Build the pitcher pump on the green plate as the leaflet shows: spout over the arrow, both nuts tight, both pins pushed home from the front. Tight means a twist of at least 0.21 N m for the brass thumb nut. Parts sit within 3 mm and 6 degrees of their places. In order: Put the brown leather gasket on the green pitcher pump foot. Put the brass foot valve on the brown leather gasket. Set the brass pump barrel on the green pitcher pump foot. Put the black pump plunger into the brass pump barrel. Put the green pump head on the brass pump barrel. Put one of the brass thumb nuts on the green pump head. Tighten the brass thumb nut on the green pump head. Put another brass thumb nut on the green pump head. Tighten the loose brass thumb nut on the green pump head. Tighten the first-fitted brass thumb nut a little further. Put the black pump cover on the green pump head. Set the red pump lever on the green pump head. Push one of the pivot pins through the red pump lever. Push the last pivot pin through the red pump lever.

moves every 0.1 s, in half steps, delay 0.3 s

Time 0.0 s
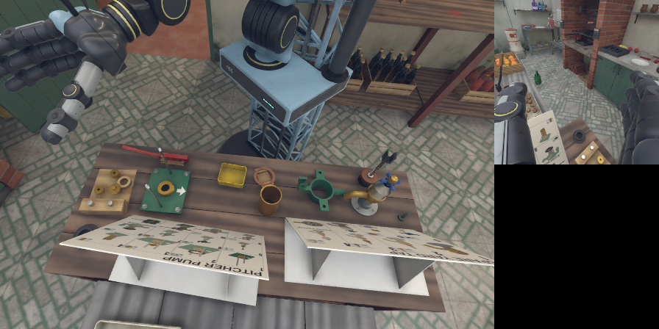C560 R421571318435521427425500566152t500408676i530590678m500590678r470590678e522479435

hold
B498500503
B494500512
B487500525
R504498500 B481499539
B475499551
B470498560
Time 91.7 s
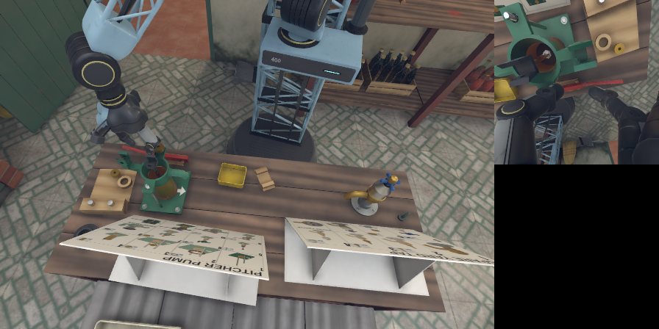C560 R431648355499600500408499539034t500472675i530625657m500529678r470625657e510507403

R549502481t500495502
R534500461t500494502
R517500446t500493502
R490500442t500495501
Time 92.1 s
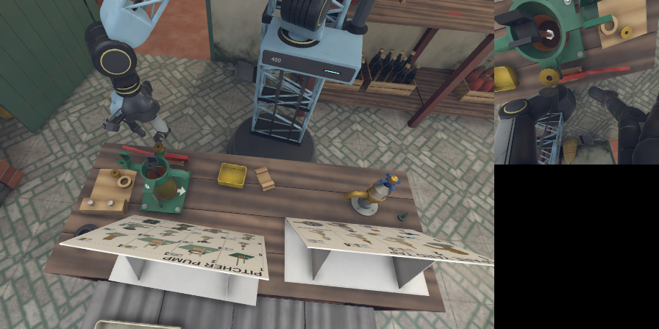C560 R439648360499600500407499538032t500473674i530625657m500529678r470625657e515504405

R470502452
R457500475
R450498494t500502500
R456500519t500503499
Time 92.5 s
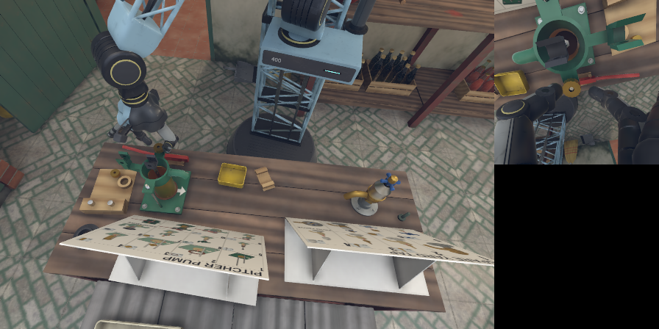C560 R441649351499600501407499537041t500465677i530625657m500529678r470625657e515507400

R466500539t500504499
R490500553t500504499
R512500559t500504499
R536500550
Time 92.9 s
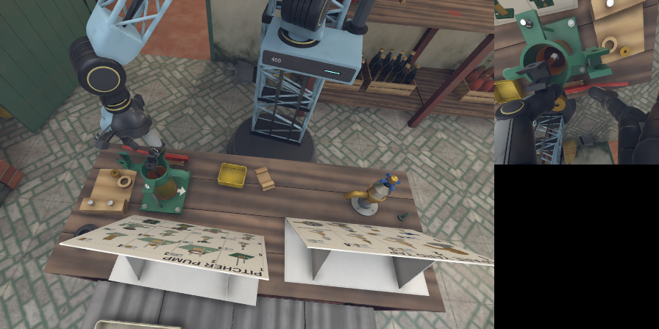C560 R432649350499600501407499538040t500466677i530625657m500529678r470625657e510509400

R548502530t500497501
R552500503t500497501
R551500482t500495501
R535500459t500494502
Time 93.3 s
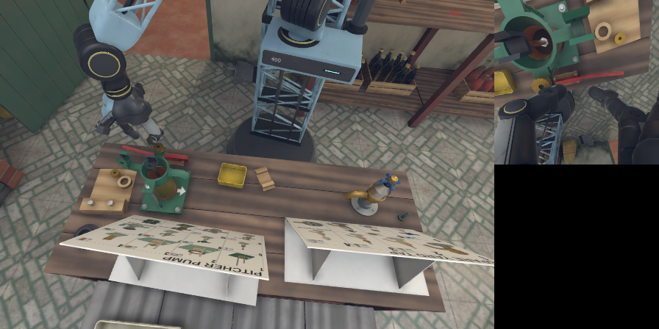C560 R434649360499600500408499538033t500473675i530625657m500529678r470625657e513505405

R517502446t500493502
R489500444
R470500452
R457500475
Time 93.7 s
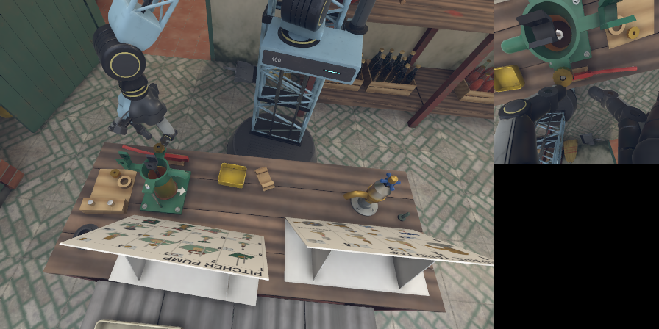C560 R442649357499600500407499537038t500468676i530625657m500529678r470625657e517505403

R452500495t500503499
R457500519t500504499
R466498539t500505499
R488498552t500505499
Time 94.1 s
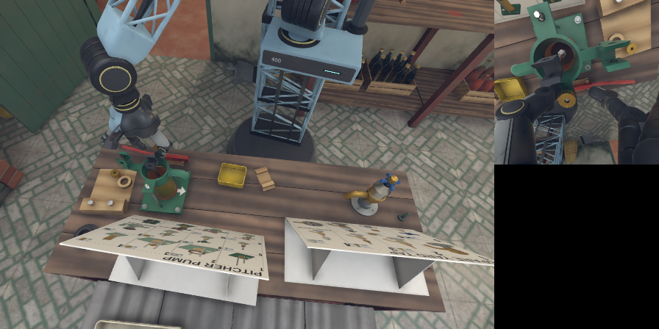C560 R436649349499600501407499538041t500464677i530625657m500529678r470625657e512509399

R511500561t500504499
R537500549
R550502530
R552502503t500497500
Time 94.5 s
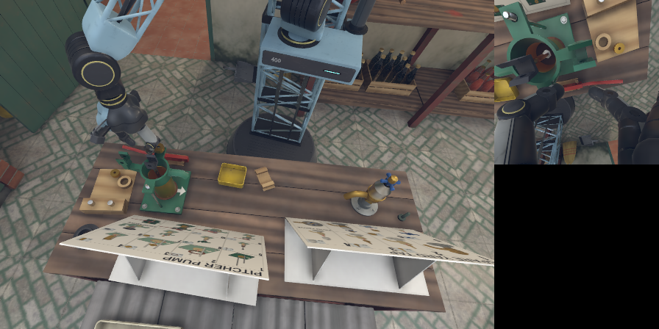C560 R431649355499600500408499539034t500472675i530625657m500529678r470625657e510507403

R549502481t500495501
R532500460t500495501
R516500448
R505500449t500496501
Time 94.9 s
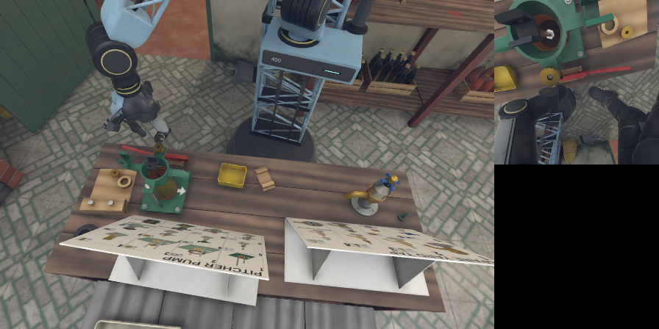C560 R439649360499600500407499538033t500473675i530625657m500529678r470625657e515504405

R503500461
R505498480t500501500
Rt500502500
hold
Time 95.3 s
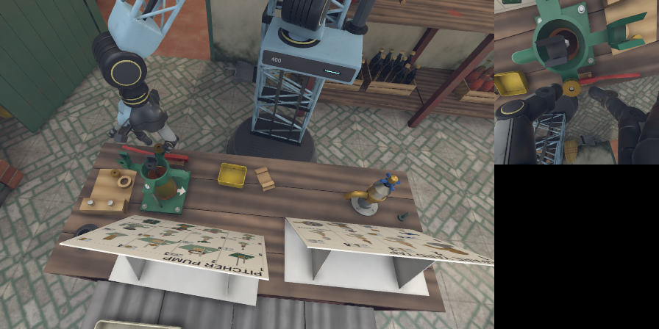C560 R443649351499600500407499538039t500466676i530625657m500529678r470625657e517506401

hold
Rt500501500
R500500504
R497500512
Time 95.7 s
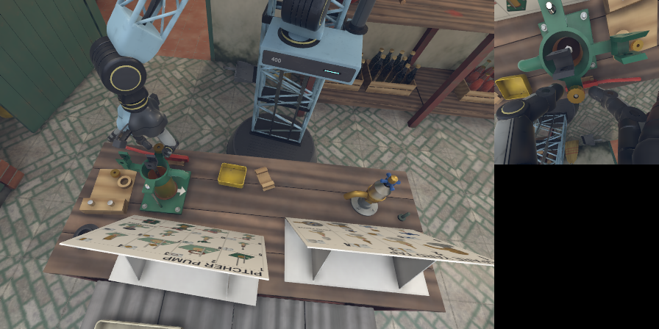C560 R443649350499600500407499538038t500468676i530625657m500529678r470625657e517506401

R490500511500498500500
R475500492
R461502479
R450502485
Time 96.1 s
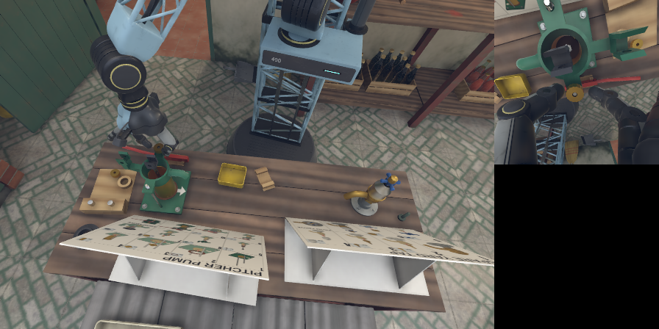C560 R442649351499600500407499537038t500468676i530625657m500529678r470625657e517506401

R450500507t500504499
R458498531t500504499
R476498546t500505499
R498500555
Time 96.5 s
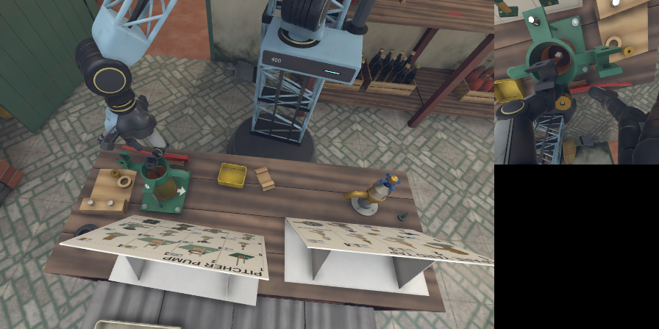C560 R434649349499600500407499537040t500466677i530625657m500529678r470625657e512509399

R522500555
R541500540
R548500516t500498500
R548500492t500497500
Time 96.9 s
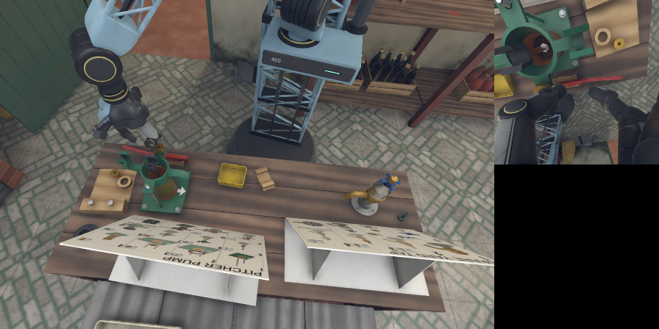C560 R432649358499600500407499537034t500472675i530625657m500529678r470625657e511507403

R541500471t500496501
R524500454t500495501
R503500444
R478500445t500497500
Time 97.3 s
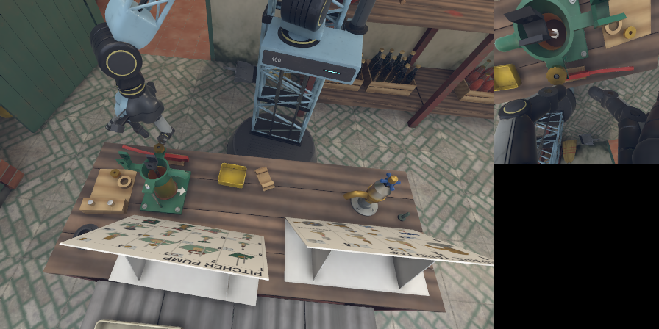C560 R441649359499600500407499537034t500472675i530625657m500529678r470625657e516504405

R459500460
R450500485t500502500
R450500507t500504500
R459500529
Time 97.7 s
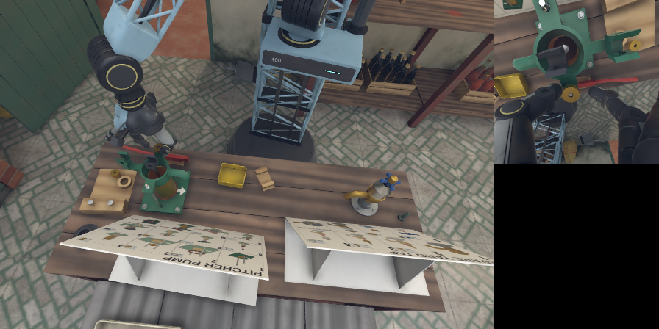C560 R439649349499600501407499537041t500465676i530625657m500529678r470625657e515508400

R473500547t500506499
R498500555t500505499
R523500562501498498500t500505499
R542498542
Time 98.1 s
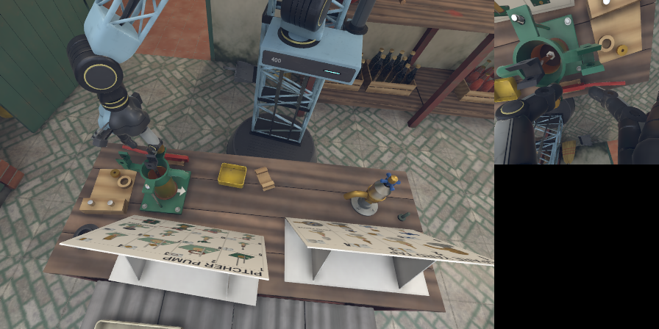C560 R431649351499600500407499538039t500467676i530625657m500529678r470625657e510509400

R548500516t500498501
R546500491t500497501
R538500472
R522500453t500495501
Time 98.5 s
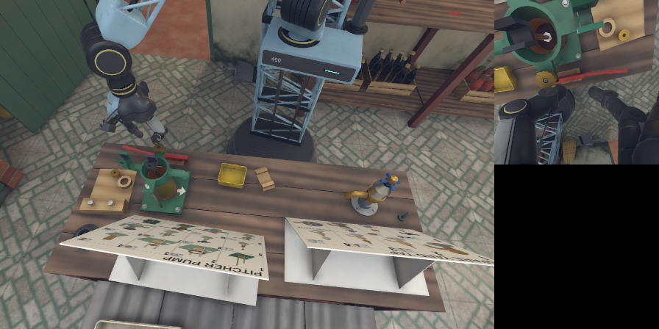C560 R437649361499600500407500537033t500473675i530625657m500529678r470625657e513504405

R510500447
R503502453t500497500
R503502470
R503500488t500501500
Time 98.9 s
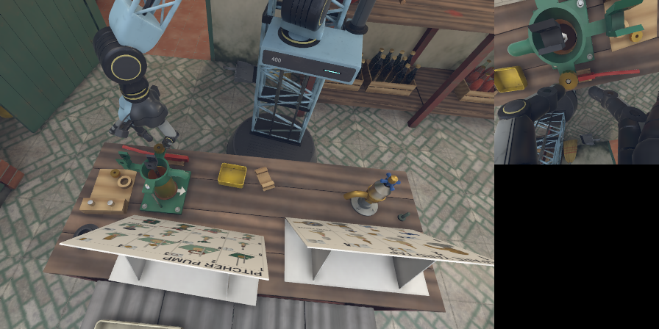C560 R443649354500600500407500537039t500467676i530625657m500529678r470625657e517505403

hold
Rt500502500
hold
hold
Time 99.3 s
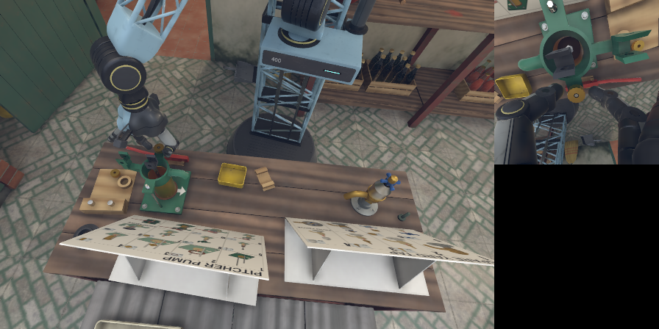C560 R443649350500600500407500537038t500467676i530625657m500529678r470625657e517506401

R497498505
R494498513
R481498502
R464500483
R449502482
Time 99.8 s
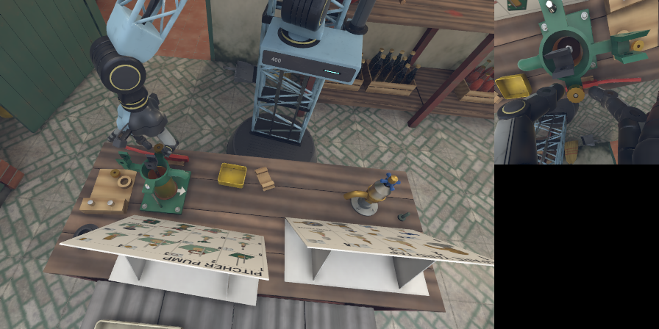C560 R443649351500600500407500537037t500469676i530625657m500529678r470625657e517506401

R442502501
R457500530t500504499
R473498551
R501500558t500504499
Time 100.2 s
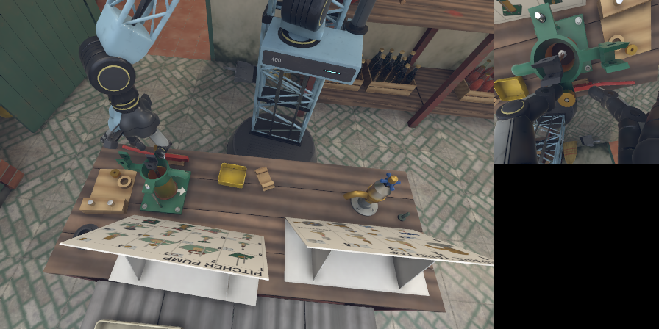C560 R436649348500600500407500537040t500466677i530625657m500529678r470625657e512509399

R528500562
R534498541t500499500
R523494522t500498500
R509484509t500497500
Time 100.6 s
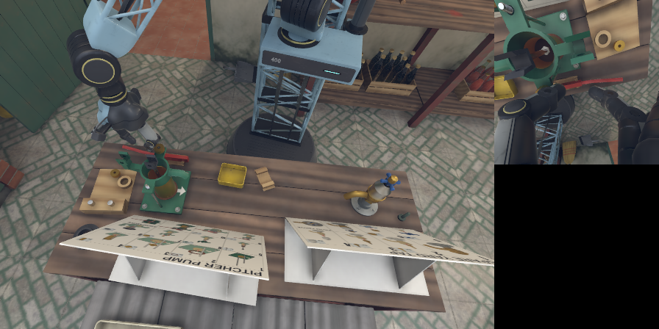C560 R432648357500600500407500538034t500472675i530625657m500529678r470625657e511506404

R502474501
R500476496
hold
hold
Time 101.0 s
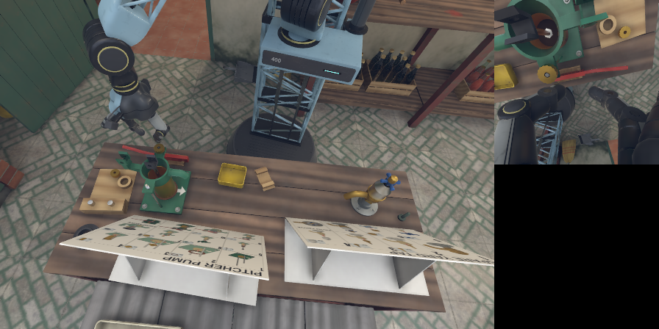C560 R436647362499600500407500537036t500470675i530625657m500529678r470625657e514503407

hold
hold
R496496500
R487492498500498500500
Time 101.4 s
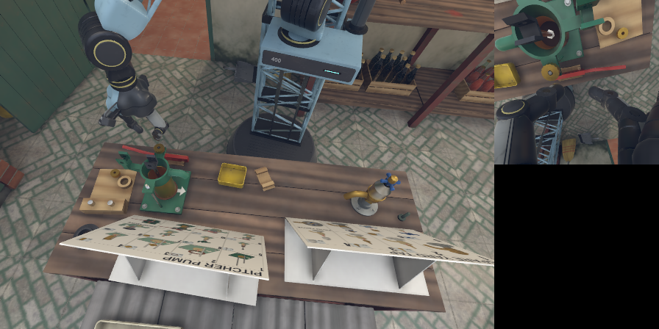C560 R436644361500600500407500537037t500469675i530625657m500529678r470625657e514503407

R470492492500492500500
R455498487500488500500
R434508480502482501500
R422520478501480503500
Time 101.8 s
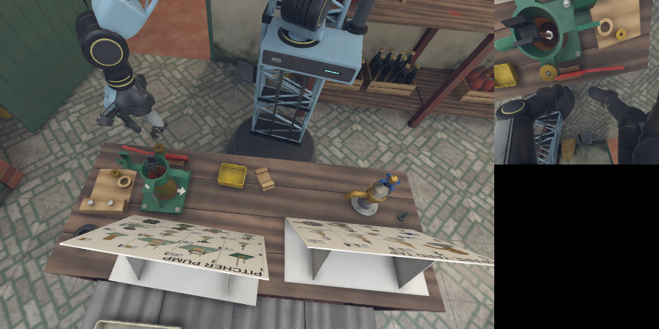C560 R433643361500600500406500535037t500469675i530625657m500529678r470625657e513504407

R418538476499476502500
R422554478499476502500
R431570482499474502500
R440582482498474504500
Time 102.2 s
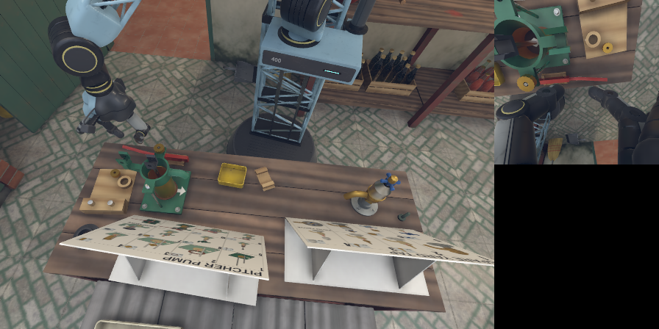C560 R419647356499600501402499522037t500469675i530625657m500529678r470625657e503512402

R443590484498474504500
R446590483498476504500
R453580486499478502500
R463566489498482504500
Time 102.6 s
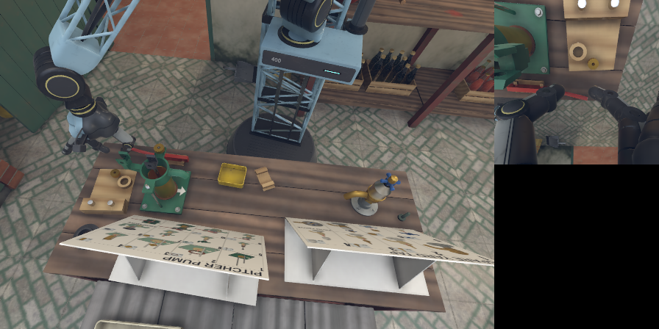C560 R406662353498600500400498504037t500469675i530625657m500529678r470625657e489525397

R472546493498488504500
R483532494499492502500
R493514497499496502500
R498506499
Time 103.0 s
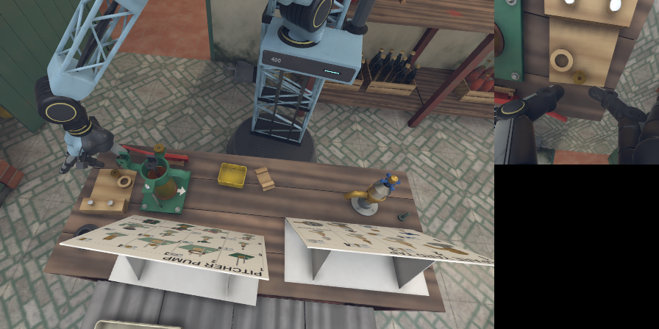C560 R397676350497600500400497491037t500469675i530625657m500529678r470625657e480537395

hold
hold
hold
R502504501
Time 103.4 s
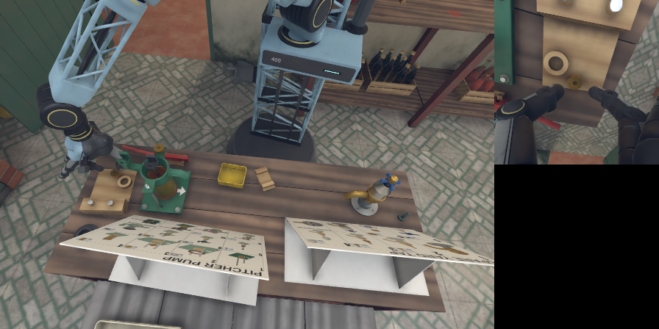C560 R396678350497600500401497489037t500469675i530625657m500529678r470625657e479539395

R502512501
R501522503
R501530503501500498500
R501532503
R502530501
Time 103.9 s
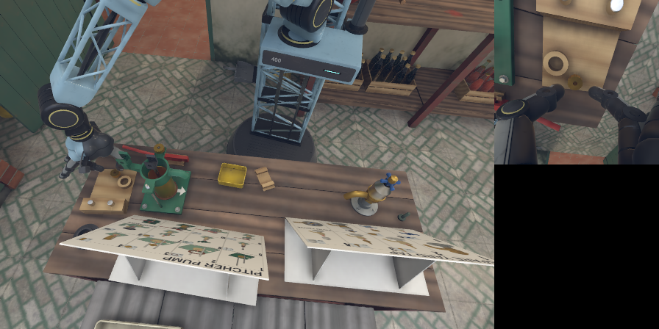C560 R397680350497600500401497489037t500469675i530625657m500529678r470625657e478540394

R500522500
R500514500
hold
hold
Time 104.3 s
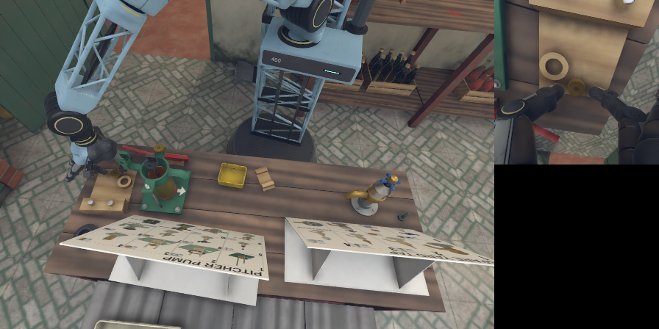C560 R397686350498600500401498489037t500469675i530625657m500529678r470625657e476543393

R500500500
Rt500502500m500497500
Rt500506500m500493500
Rt500509500m500490500
Rt500504501m500498500
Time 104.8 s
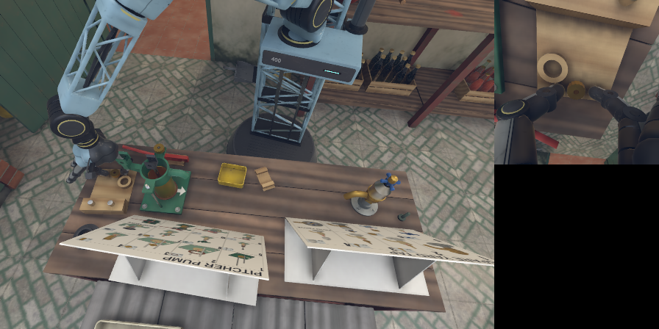C560 R397687350497600500401497489037t500469675i530625657m500529678r470625657e476544393

Rt500505499i500498502m500491497r500498502
Rt500513495i500494505m500478491r500494505
Rt500521491i500493506m500466484r500493506
Rt500521491i500492506r500492506
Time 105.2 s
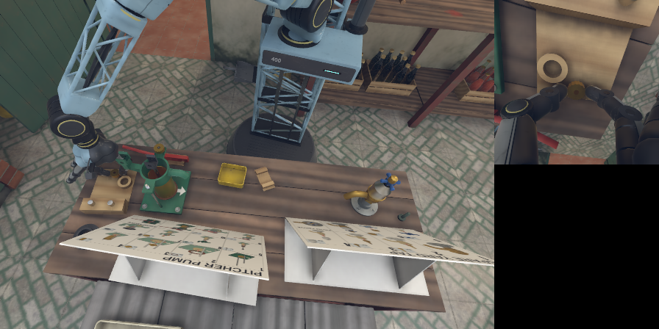C560 R397687350497600500401497489027t500474676i530625657m500524678r470624657e476544393

Rt500523491i500492506m500466484r500492506
Rt500522491i500492506r500492506
Ri500492505r500492505
Ri500492505r500492505
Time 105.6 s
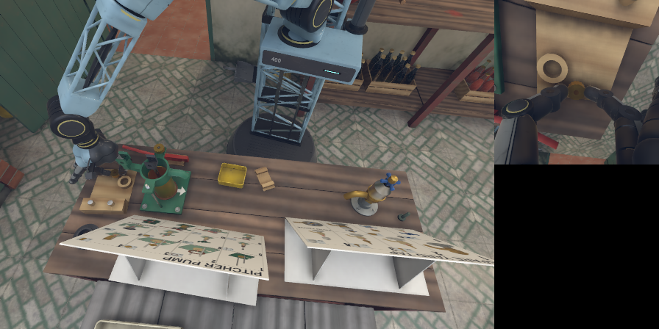C560 R397688350497600500401497489023t500475675i530616664m500521677r470616664e476544393

Ri500492505r500492505
R500498500i500492505r500492505
R500492500
R500484500
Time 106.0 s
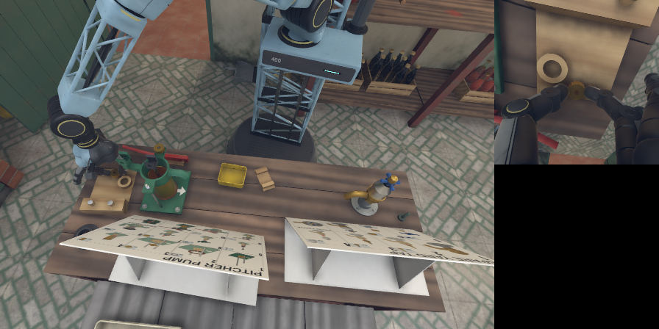C560 R397688350497600500401497489023t500476675i530606670m500521677r470606671e476544393

R502468501500498500500
R502452501500496500500
R500430500500492500500
R500416500500490500500
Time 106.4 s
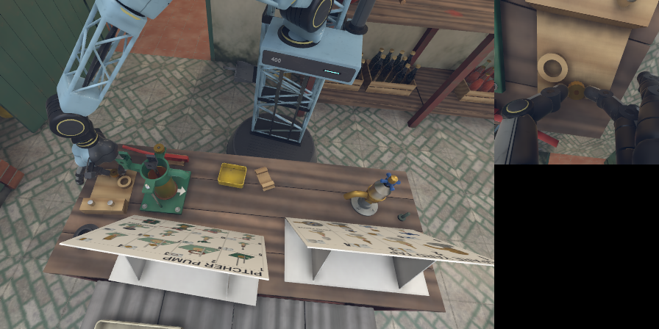C560 R397686350497600500401497489023t500476675i530600675m500521677r470600675e477542394

R500400500500486500500
R502392501500484500500
R503388499500482500500
R506392496501482498500
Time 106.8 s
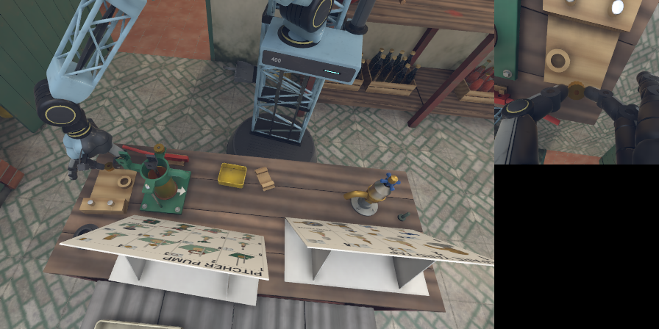C560 R397671350497600500401497483023t500476675i530600675m500521677r470600675e481533398

R516398490501482498500
R527404480501480498500
R546414469500480500500
R558424461502482501500
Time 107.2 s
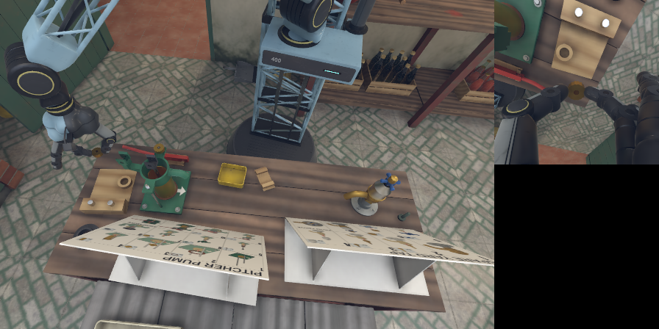C560 R398649350497600499404497471022t500476675i530600675m500521677r470600675e487522404

R569434453503482499500
R576444448501482498500
R579462447501482498500
R581480448500482500500
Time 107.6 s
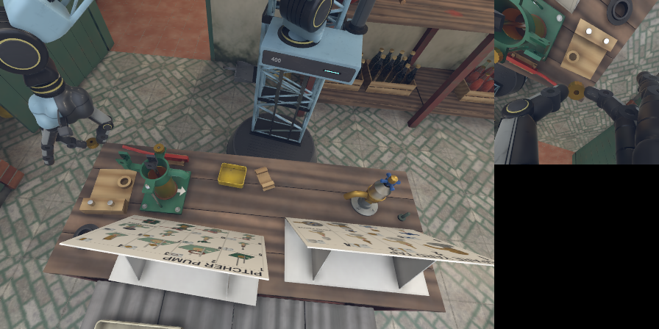C560 R407633344496600499409496459022t500476675i530600675m500521677r470600675e496514405

R583502442500480500500
R583522442501480498500
R577536446501482498500
R566542454500486500500
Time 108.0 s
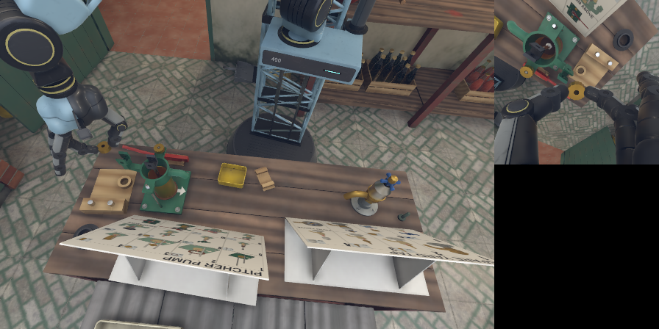C560 R423626333497600498415496447022t500476675i530600675m500521677r470600675e504509404

R551542467500490500500
R536538475500492500500
R519532487
R507522495
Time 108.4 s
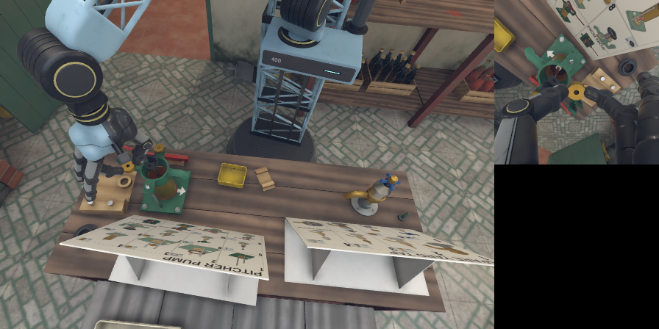C560 R438633323497600499422497438022t500476675i530600675m500521677r470600675e508511400

hold
R500502500
hold
hold
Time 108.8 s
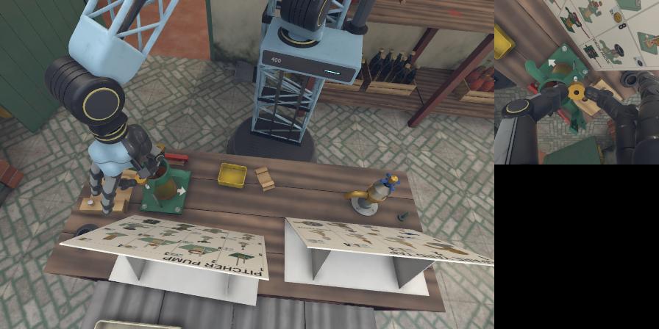C560 R441639320497600499424497436022t500476675i530600675m500521677r470600675e508512398

hold
R500500500
R500504500
R499510502
R499516502e491506500
R499522502e489508499
R502524501
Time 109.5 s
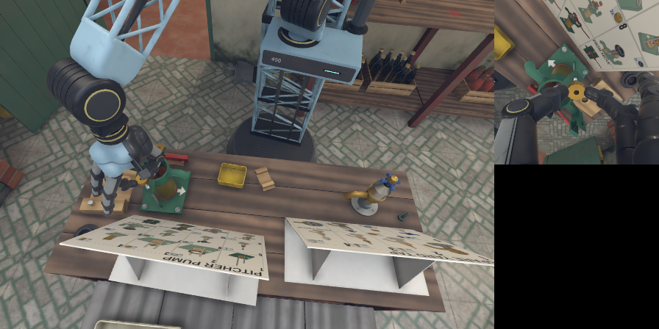C560 R441640320497600499424497436022t500476675i530600675m500521677r470600675e508512397

R502524501
R502522501
R500518500
R500514500
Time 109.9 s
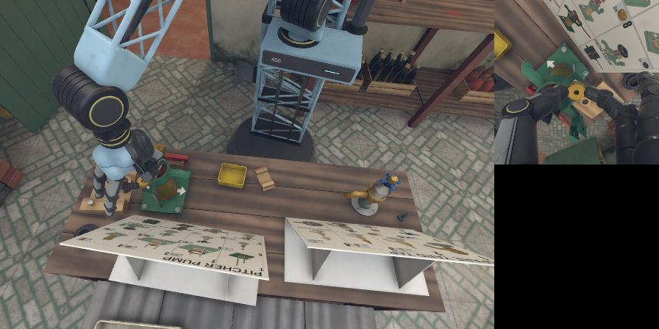C560 R441644321498600499423497436022t500476675i530600675m500521677r470600675e506514397

R500510500
hold
R500502500
hold
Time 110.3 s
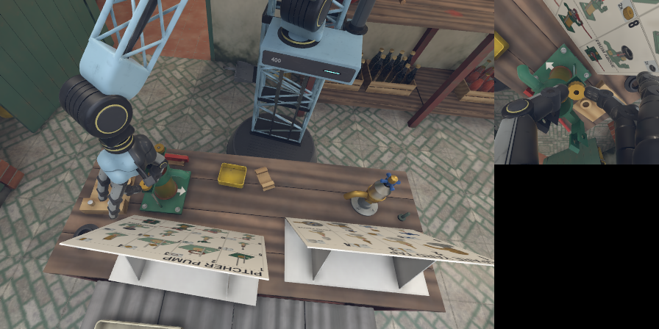C560 R441648321497600499423497436022t500476675i530600675m500521677r470600675e506515396

hold
R500500500
R500500500500502500500
R500500500500516500500
R500500500500536500500
R500500500500560500500
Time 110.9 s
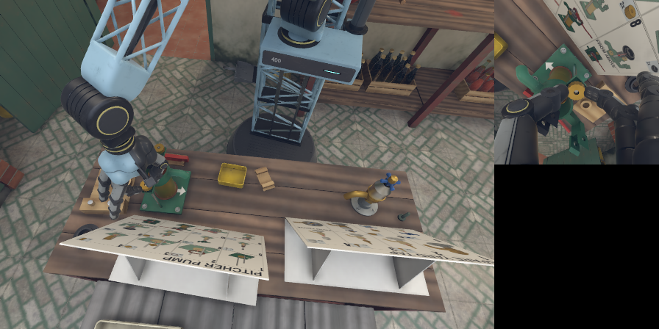C560 R441648321497600499423497436022t500476675i530600675m500521677r470600675e506516395

R500500500500574500500
R500500500500568500500
R500500500500552500500t500517494m500474490
R500500500500528500500t500506498m500491497
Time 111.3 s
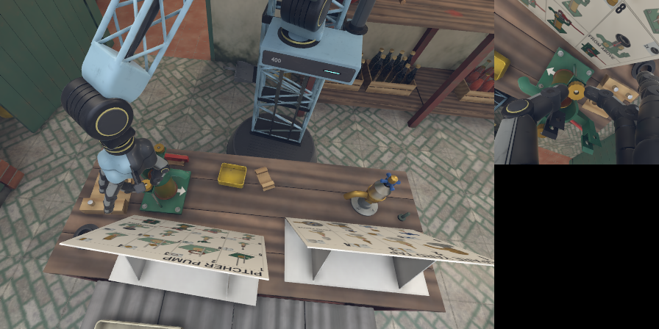C560 R441648321497600500405497468022t500476675i530600675m500521677r470600675e509516392

Rt500499500m500500501
Rm500501500
Rt500499500
Rm500500499
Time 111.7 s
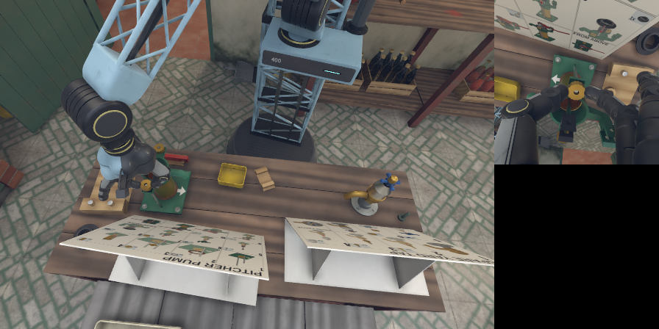C560 R441648321497600500400497492025t500475675i530600675m500523678r470600675e512517390

Rt500497500m500502500
Rt500496500m500503500
hold
Ri500509494m500503500r500509494
Ri500514491r500514491
R500498500499496497500i500519487m500502500r500519487
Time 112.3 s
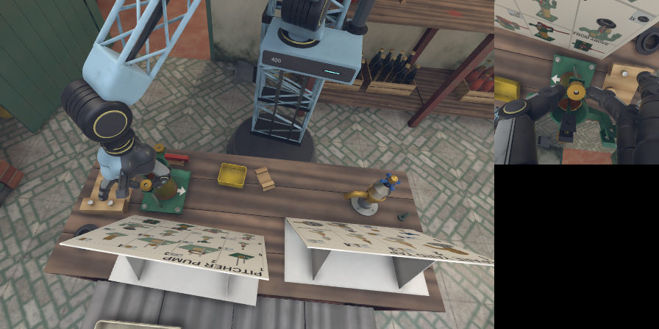C560 R441648321497600500400497491033t500470675i530600675m500526678r470600675e511517390

R498498499500494496500i500516489r500516489
R493498501i500511491r500511491
R488500497i500506495r500506495
R484500479
